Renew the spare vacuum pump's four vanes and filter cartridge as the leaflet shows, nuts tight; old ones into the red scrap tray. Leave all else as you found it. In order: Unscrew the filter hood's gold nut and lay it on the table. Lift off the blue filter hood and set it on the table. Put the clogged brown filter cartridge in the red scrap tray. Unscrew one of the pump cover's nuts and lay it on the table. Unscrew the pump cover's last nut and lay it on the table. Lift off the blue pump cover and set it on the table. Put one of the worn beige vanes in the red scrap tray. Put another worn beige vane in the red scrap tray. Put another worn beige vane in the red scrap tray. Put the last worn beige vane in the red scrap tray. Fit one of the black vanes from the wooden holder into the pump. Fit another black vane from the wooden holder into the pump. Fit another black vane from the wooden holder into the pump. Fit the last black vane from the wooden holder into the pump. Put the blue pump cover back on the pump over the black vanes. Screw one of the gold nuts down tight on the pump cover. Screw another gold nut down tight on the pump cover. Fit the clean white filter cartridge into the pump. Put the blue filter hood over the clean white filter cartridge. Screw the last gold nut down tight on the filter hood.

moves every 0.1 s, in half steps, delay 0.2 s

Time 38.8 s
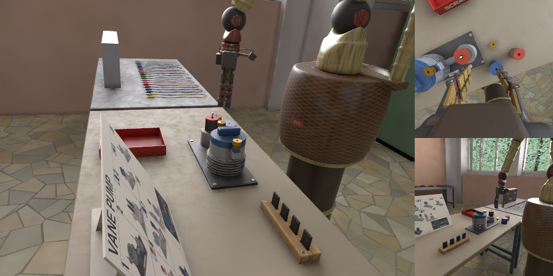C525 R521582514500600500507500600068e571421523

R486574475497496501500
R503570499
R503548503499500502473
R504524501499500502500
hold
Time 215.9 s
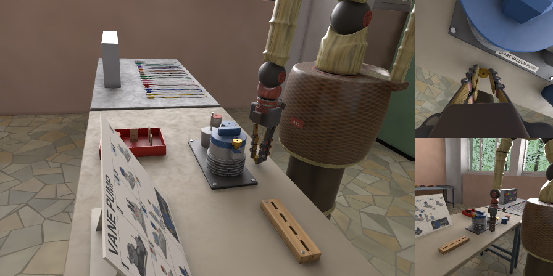C525 R553616473500600500428500569024e569445487

R488410504500400500500
R486412503502398501500
R486412503502398501500
R481412504502398501500
R470418505502398501500
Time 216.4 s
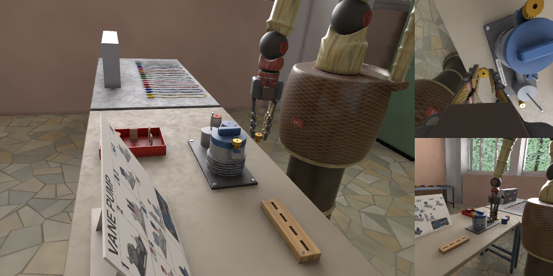C525 R550594474500600500400500492024e579428496

R456430509502398501500
R436454510500398500500
R421480510502398501500
R414502512502396501500
R417510510502400501500
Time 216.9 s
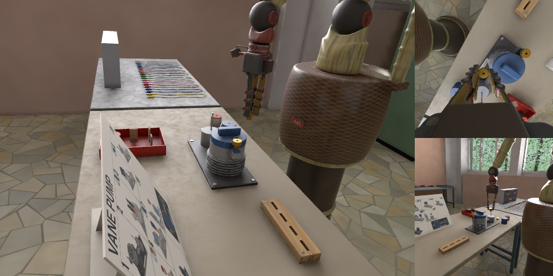C525 R538577475500600499447500415024e585418505

R431512512499414502500
R447508509499434504500
R472502506500462504500
R492498503501486503500
hold
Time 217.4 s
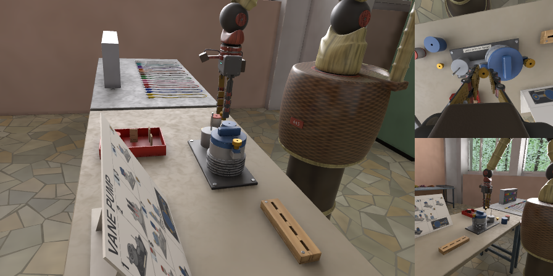C525 R519580477500600499520499402024e573423505

hold
hold
hold
R500496500
hold
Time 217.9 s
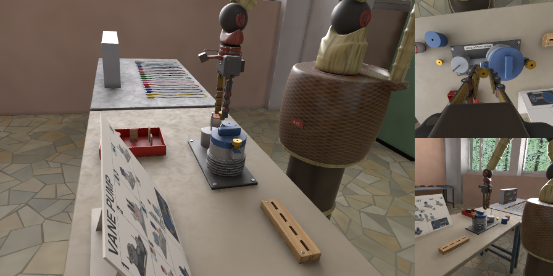C525 R519580477500600500523500403024e572424505

R502498501
hold
hold
hold
R500508500500496500500
R501518498500492500500
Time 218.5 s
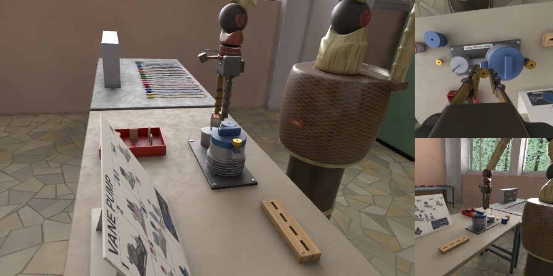C525 R519581477500600500523500403024e572424505

R500522500
R500516500
R501508503
R503504503
hold
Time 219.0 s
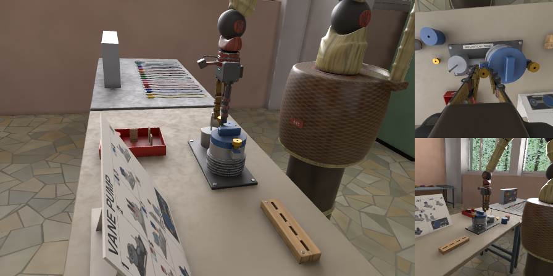C525 R519585476500600500526500403024e570427503

hold
R503502503
R503500503
R501500503
R499500502
R499500504
R502500507
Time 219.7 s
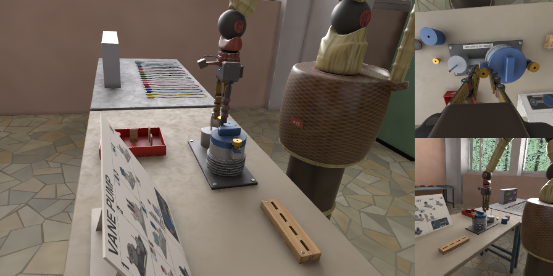C525 R519585476500600500526500403024e570427503

R505500508
R508500507
R509500504
R509500499
R506500496
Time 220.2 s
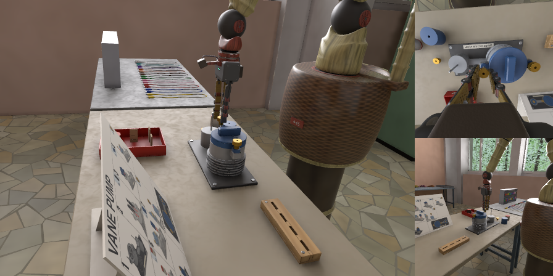C525 R519585477500600500526500403024e570427504

R501500496
R501498498
R498498499
R496498500
hold
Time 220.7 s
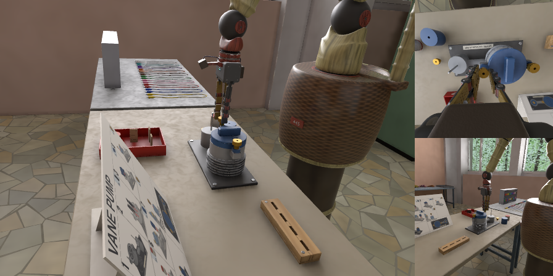C525 R519585476500600501526501403024e570427503

R499498502
R501498503
R503500503
R503502503
hold
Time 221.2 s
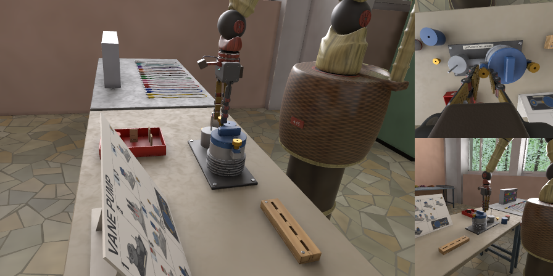C525 R519585476500600500526500403024e569427503

hold
hold
hold
hold
hold
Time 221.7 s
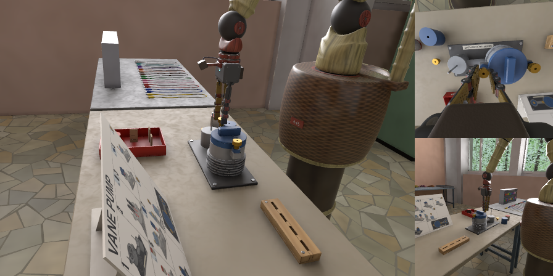C525 R519586477500600500526500403024e569427503

hold
R501506503
R503514503
R503512503
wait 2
R504498501500500500510
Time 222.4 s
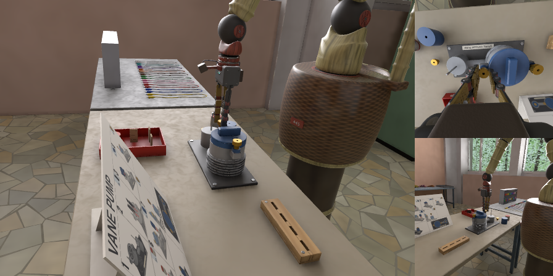C525 R519588477500600500526500403024e568429502

hold
hold
hold
hold
R499496502
hold
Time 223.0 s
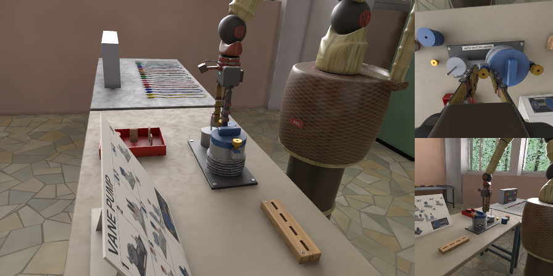C525 R520588477500600500526500403034e568429502

hold
R501498503500500500466
hold
hold
hold
hold
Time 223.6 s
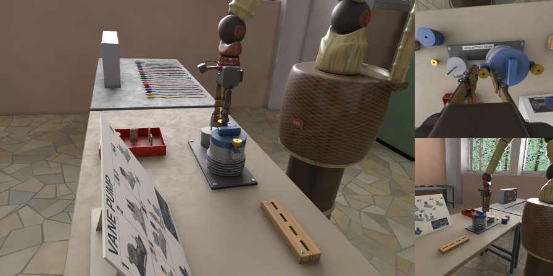C525 R519588477500600500526500403034e568429502

hold
hold
hold
hold
hold
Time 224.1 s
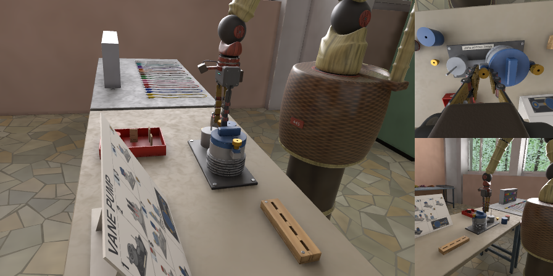C525 R519588477500600500526500403025e568429502

R501496503498550499500
R501496503498600499500
R501496503498620499500
R501496503498622499500
R501496503498622499500
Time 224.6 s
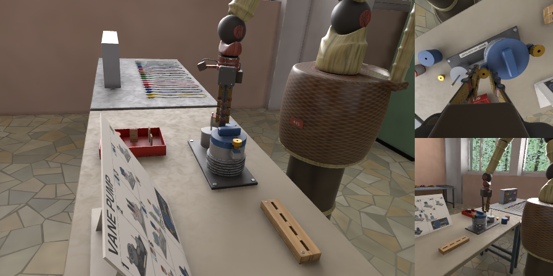C525 R519588477500600500480500402024e568429502

R500496504498622499500
R502496505500622500500
R503496503500622500500
R503496503500622500500
R503496503498624499500
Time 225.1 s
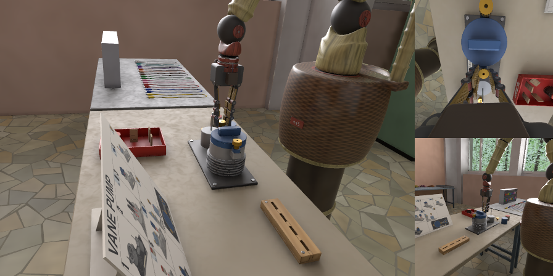C525 R519588477500600500403500475024e568429503

R505496504498624499500
R505496504498622499500
R506496502499622497500
R506496502499622497500
R506496502499622497500
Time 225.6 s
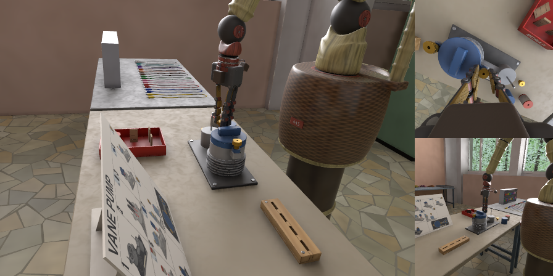C525 R519588477499600499436500577024e568428503

R504496501498622499500
R504496501498622499500
R504496500498622499500
R504496500498622499500
R503496499496622499500
